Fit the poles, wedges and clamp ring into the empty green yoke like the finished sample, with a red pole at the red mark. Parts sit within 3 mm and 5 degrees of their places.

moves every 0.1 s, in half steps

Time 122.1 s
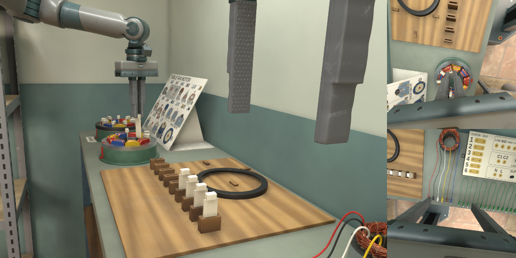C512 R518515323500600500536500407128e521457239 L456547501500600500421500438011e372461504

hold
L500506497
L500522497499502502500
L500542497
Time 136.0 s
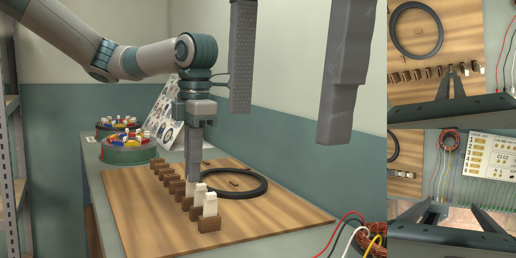C512 R518515323500600500536500407128e521457238 L500563411500600500535500406011e439502470

L498436499
L494424505500504500500
L475424532500520500500
L453434564500542500500e461444563
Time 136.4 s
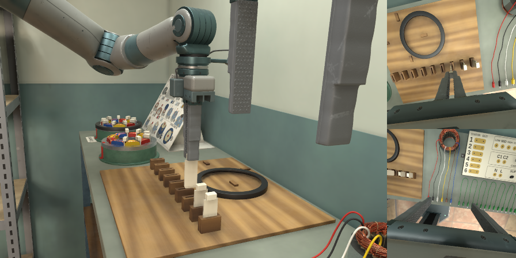C512 R518515323500600500536500407128e521457238 L498550414501600500528500404011e440497473

L432452594500566500500e425438586
L419468612499582502500
L415480616499592502500
L418488616500596500500
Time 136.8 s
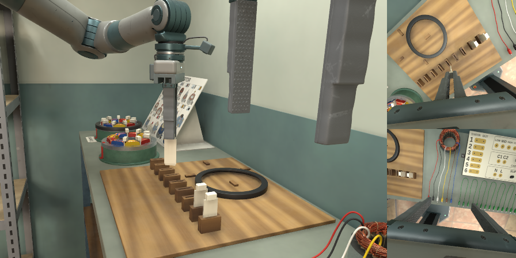C512 R518515323500600500536500407128e521457238 L484545433501600499480500402011e425487489

L423492610500598500500
L424494605502598501500
L426494602502598501500
L427492600503596500500
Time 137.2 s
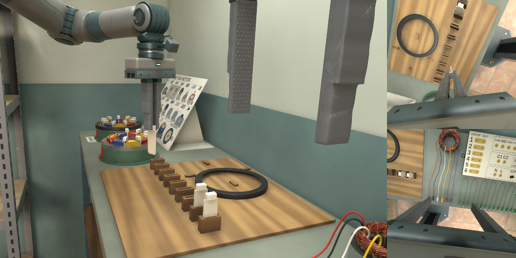C512 R518515323500600500536500407128e521457238 L472544451500600500429500430011e404477499

L427492600501596498500
L427492600501598498500
L428494603500598500500
L426494602502598501500
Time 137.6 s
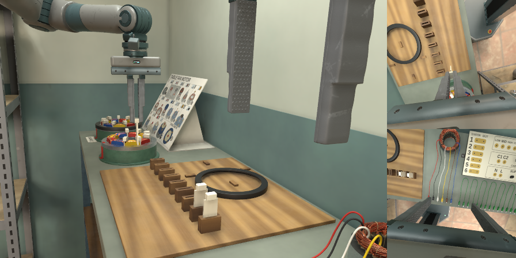C512 R518515323500600500536500407128e521457238 L459543469500600499402500481011e384467503

L424494605502598501500
L421494608503598500500
L418500616501596498500
L418506616501592498500
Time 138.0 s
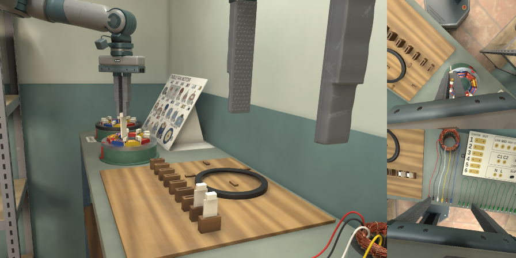C512 R518515323500600500536500407128e521457239 L445543489500600500408500538011e366458504

L425516604501578498500
L440522580503560500500
L463516547503536500500
L484508521
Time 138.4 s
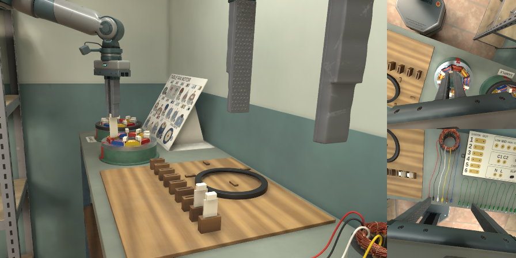C512 R518515323500600500536500407128e521457239 L436547502500600500425500566011e355452502

hold
hold
hold
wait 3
L501496496
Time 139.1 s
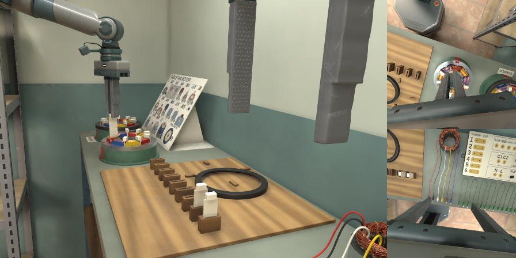C512 R518515323500600500536500407128e521457239 L436547502500600500426500567011e355452502

hold
hold
hold
L498514496499502502500
L498532496
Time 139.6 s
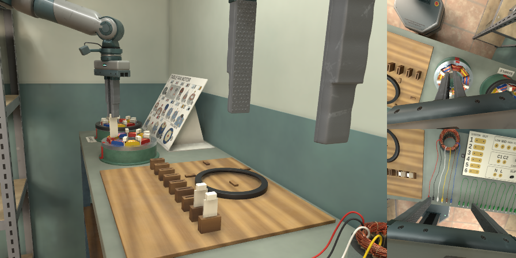C512 R518515323500600500536500407128e521457239 L436547502500600500426500567011e355452502

L497552498
L497562498
L498568496
L498566499
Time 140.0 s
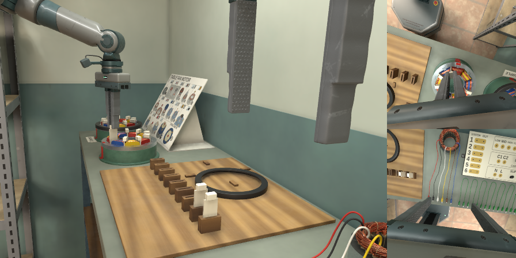C512 R518515323500600500536500407128e521457239 L436558502500600500426500568011e358456502

L498550499
L498534499
hold
L500504497
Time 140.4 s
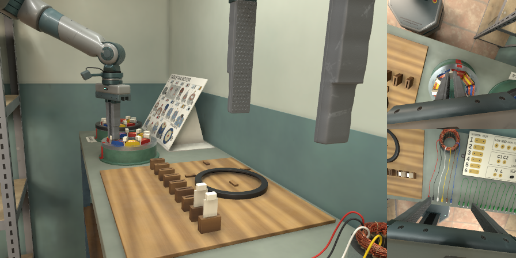C512 R518515323500600500536500407128e521457239 L436565502500600500426500568011e360459502

hold
hold
hold
L498502496500500500514
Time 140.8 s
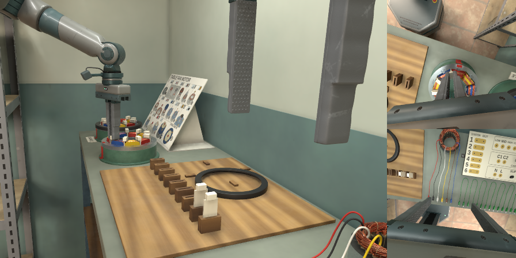C512 R518515323500600500536500407128e521457239 L436565502499600500426500568011e360459502

hold
hold
hold
L498484499
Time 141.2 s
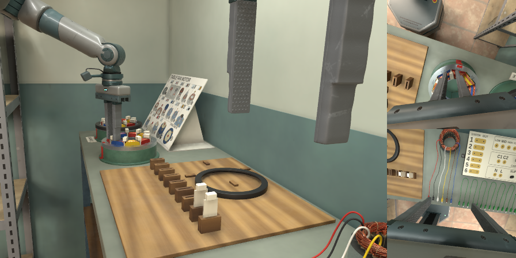C512 R518515323500600500536500407128e521457239 L436566502499600500426500568025e360459502

L498464499
L511448483
L530442452500504500500
L552452419500508500505e542510507
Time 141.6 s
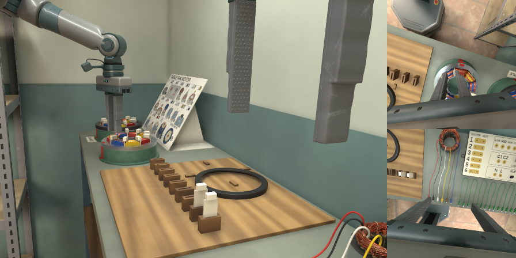C512 R517515323500600500536500407128e521457239 L439557497500600500427500569025e360457502

L569466394500512500500e564526509
L578482380500514500500
L581492373500516500500
L582498371500516500500
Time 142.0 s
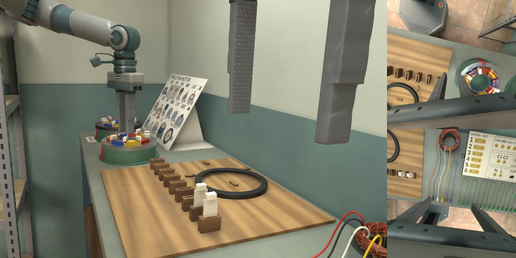C512 R518515323500600500536500407128e521457239 L452555477500600500433500575030e372463504

L582502371500518500500
L582502371500518500500
L583502370498518499500
L583502370498518499500
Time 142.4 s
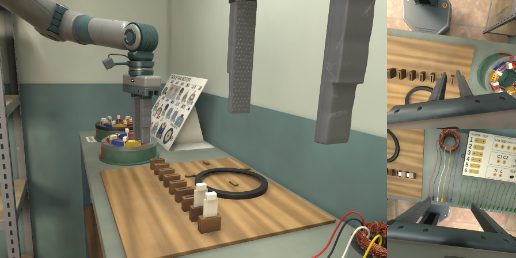C512 R518515323500600500536500407128e521457239 L467555455500600500442500581030e394474501

L582502371498518499500
L582502371500518500500e642546448
L582502371500518500500e642536441
L584500373500518500500e640534431
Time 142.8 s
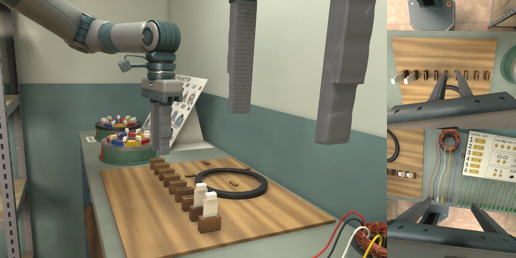C512 R518515323500600500536500407128e521457239 L480556436500600500450500586030e418483493

L581502373500518500500
L581502373500518497500
L581502373500516497500
L572502384498514499500
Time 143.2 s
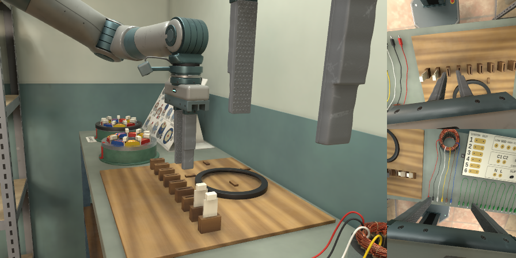C512 R518515323500600500536500407128e521457239 L495557414500600500459500591030e440488479

L562500404500510500500
L541500433
L520498465
L504498488500502497500
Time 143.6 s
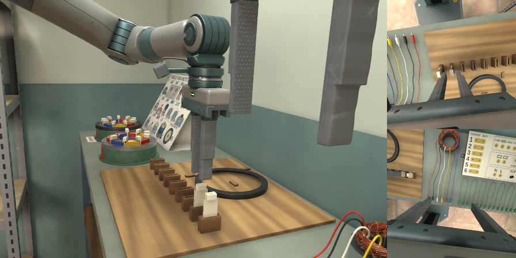C512 R518515323500600500536500407128e521457239 L504557400499600501463499593030e453490467

hold
hold
hold
hold
hold
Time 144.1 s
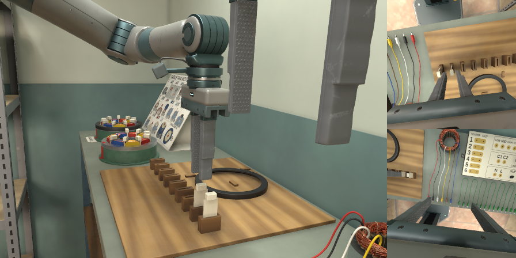C512 R518515323500600500536500407128e521457238 L504557400500600500464500593030e453490467

L498500503
hold
hold
hold
hold
